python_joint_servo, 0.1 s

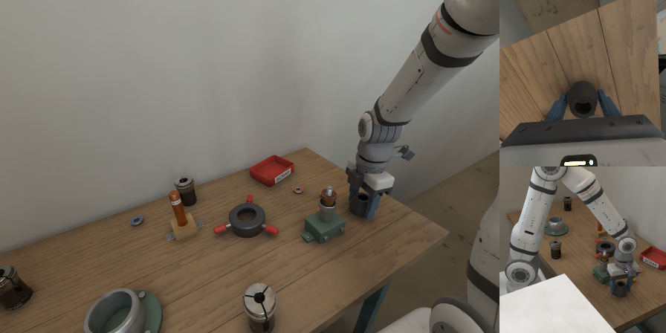R joints 24 13 132 0 36 -106, 397 -150 28, -1 0 -100, -99 15 1, 58. Torso joints 378. Base. Camera 67 271 468, 79 -28 -54, -38 -92 -7
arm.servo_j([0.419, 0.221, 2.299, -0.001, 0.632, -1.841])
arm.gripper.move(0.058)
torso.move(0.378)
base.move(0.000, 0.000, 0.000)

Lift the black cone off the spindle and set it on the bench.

arm.servo_j([0.420, 0.243, 2.312, 0.004, 0.593, -1.836])
arm.gripper.move(0.048)
